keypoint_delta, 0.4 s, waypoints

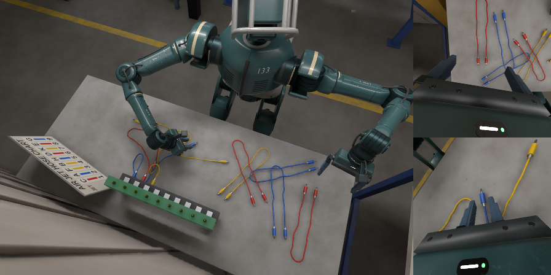R -120 1091 452, 51 82 26, 45 1 -89, 29. L 426 897 226, -18 93 -31, -84 1 54, 110. Base. Camera 1935, -3 91 40, 100 3 0

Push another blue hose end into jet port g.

R521521509488509494489509495 L500500500 B500500500
